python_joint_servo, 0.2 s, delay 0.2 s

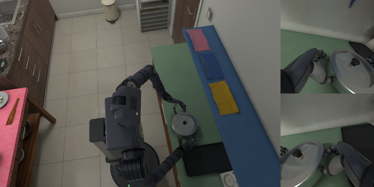R joints 9 8 -43 66 18 -8 59, 486 48 829, 10 76 -64, 99 -14 -1, 43, tips 19 16 124, 24 63 123, 4 85 125, -13 85 122, -28 87 109. L joints 50 48 -124 66 80 38 63, 480 278 844, 16 -75 -64, -98 -20 -1, 66, tips 15 -6 124, 21 -87 125, 4 -87 125, -13 -88 122, -27 -89 109. Torso joints 903. Base. Camera 136 -385 2378, 1 51 -86, 99 -12 -6
right.servo_j([0.158, 0.144, -0.750, 1.146, 0.309, -0.146, 1.024])
right.gripper.move(0.043)
right.move_thumb(0.019, 0.016, 0.124)
right.move_index(0.024, 0.063, 0.123)
right.move_middle(0.004, 0.085, 0.125)
right.move_ring(-0.013, 0.085, 0.122)
right.move_little(-0.028, 0.087, 0.109)
left.servo_j([0.869, 0.843, -2.158, 1.160, 1.404, 0.656, 1.096])
left.gripper.move(0.066)
left.move_thumb(0.015, -0.006, 0.124)
left.move_index(0.021, -0.087, 0.125)
left.move_middle(0.004, -0.087, 0.125)
left.move_ring(-0.013, -0.088, 0.122)
left.move_little(-0.027, -0.089, 0.109)
torso.move(0.903)
base.move(0.000, 0.000, 0.000)

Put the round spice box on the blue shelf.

right.servo_j([0.180, 0.121, -0.766, 1.084, 0.315, -0.109, 1.022])
right.gripper.move(0.076)
right.move_thumb(0.015, 0.002, 0.125)
right.move_index(0.025, 0.095, 0.125)
right.move_middle(0.004, 0.092, 0.125)
right.move_ring(-0.013, 0.093, 0.121)
right.move_little(-0.028, 0.094, 0.108)
left.servo_j([0.968, 0.984, -2.165, 1.314, 1.345, 0.598, 1.109])
left.gripper.move(0.076)
left.move_thumb(0.015, -0.001, 0.125)
left.move_index(0.021, -0.092, 0.125)
left.move_middle(0.004, -0.092, 0.125)
left.move_ring(-0.013, -0.093, 0.122)
left.move_little(-0.027, -0.093, 0.108)
